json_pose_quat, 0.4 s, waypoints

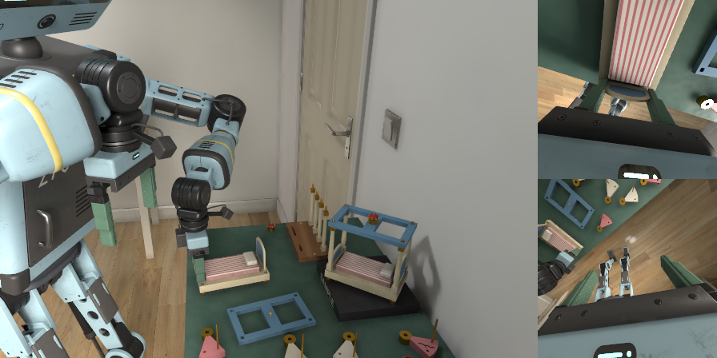R 361 -203 1159, 0 -1 -100, 0 -100 1, 110. L 336 79 851, 1 0 -100, 51 -86 0, 67. Base. Camera 707 -703 1496, -22 88 -43, 97 24 1
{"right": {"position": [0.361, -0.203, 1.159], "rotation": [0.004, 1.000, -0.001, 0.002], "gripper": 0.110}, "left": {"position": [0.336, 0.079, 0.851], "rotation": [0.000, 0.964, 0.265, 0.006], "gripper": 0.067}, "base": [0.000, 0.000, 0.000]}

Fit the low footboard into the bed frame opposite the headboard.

{"right": {"position": [0.362, -0.203, 1.160]}, "left": {"position": [0.335, 0.079, 0.849], "rotation": [-0.002, 0.964, 0.265, 0.002], "gripper": 0.077}}
